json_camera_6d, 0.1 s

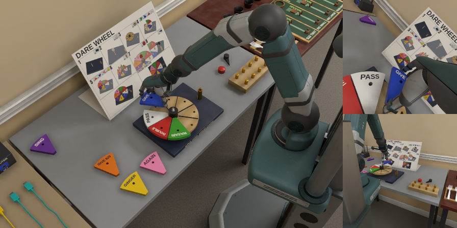R -68 -54 1479, 1 66 75, -87 -36 34, 61, tips 14 -5 124, 15 97 125, 7 45 63. Base. Camera 1224, -1 -62 -78
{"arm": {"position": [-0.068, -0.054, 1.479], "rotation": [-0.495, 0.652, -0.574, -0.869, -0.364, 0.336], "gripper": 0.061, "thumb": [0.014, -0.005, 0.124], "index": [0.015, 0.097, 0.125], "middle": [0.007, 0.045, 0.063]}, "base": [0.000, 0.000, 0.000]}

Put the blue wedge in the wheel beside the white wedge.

{"arm": {"position": [-0.066, -0.049, 1.485], "rotation": [-0.497, 0.655, -0.569, -0.867, -0.366, 0.337], "gripper": 0.046, "thumb": [0.014, 0.014, 0.126], "index": [0.016, 0.079, 0.127], "middle": [0.007, 0.045, 0.063]}, "base": [0.000, 0.000, 0.000]}
